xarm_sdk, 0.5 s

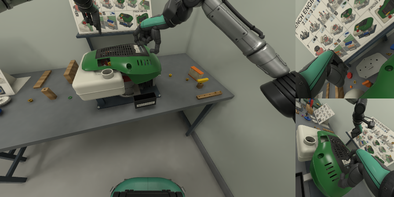R 611 12 271, 14 21 -97, 52 82 25, 30, tips 16 17 107, 16 80 113, 6 44 74, -10 40 66, -22 39 60. L 779 251 291, 18 12 -98, -96 -22 -20, 0, tips 21 -44 80, 17 -48 125, 6 -43 74, -10 -40 66, -22 -39 60. Base. Head 0 35. Camera 185 0 445, 66 0 -75, 0 -100 0
right.set_servo_cartesian([611.1, 11.9, 270.9, 165.4, 0.0, 147.4])
right.set_gripper_position(268)
right.move_thumb(16.5, 16.6, 107.4)
right.move_index(15.7, 80.1, 112.6)
right.move_middle(6.1, 43.5, 74.4)
right.move_ring(-9.9, 40.1, 66.1)
right.move_little(-21.6, 38.9, 59.5)
left.set_servo_cartesian([779.0, 250.7, 291.5, -168.4, 4.2, -76.3])
left.set_gripper_position(0)
left.move_thumb(21.3, -44.3, 80.4)
left.move_index(17.2, -47.8, 124.5)
left.move_middle(6.0, -43.4, 74.2)
left.move_ring(-10.2, -40.2, 66.4)
left.move_little(-22.1, -38.6, 59.8)
base.move(0.0, 0.0, 0.0)
head.move(0.1, 35.5)

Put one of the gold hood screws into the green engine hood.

right.set_servo_cartesian([611.5, -102.3, 225.2, 170.7, -0.4, 149.1])
right.set_gripper_position(109)
right.move_thumb(17.2, 26.6, 104.6)
right.move_index(17.7, 66.0, 105.7)
right.move_middle(6.1, 43.5, 73.4)
right.move_ring(-9.9, 40.1, 65.1)
right.move_little(-21.3, 39.0, 59.3)
left.set_servo_cartesian([779.0, 250.5, 291.5, -168.4, 4.2, -76.3])
left.move_thumb(21.2, -43.6, 80.3)
left.move_index(17.0, -47.7, 124.7)
left.move_middle(6.0, -42.9, 74.8)
left.move_ring(-10.4, -40.2, 66.0)
left.move_little(-22.3, -38.3, 59.4)
base.move(-0.1, 0.1, 0.0)
